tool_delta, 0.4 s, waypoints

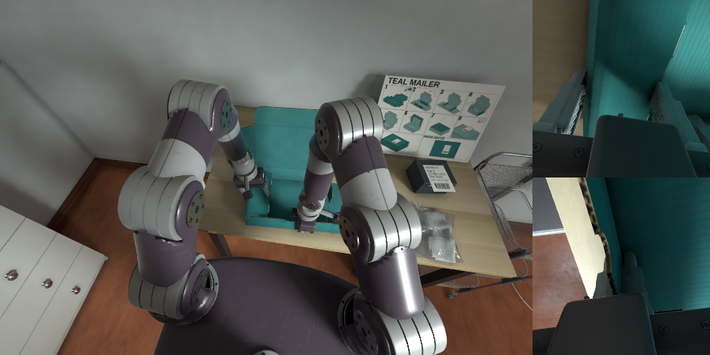R 125 772 302, 0 100 -2, 10 2 99, 8. L -31 733 417, 23 97 -3, 97 -23 -9, 70. Base. Camera 1531, 0 83 55, 100 0 0

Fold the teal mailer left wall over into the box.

R500499502503501500499 L502492506504500500471 B500501500
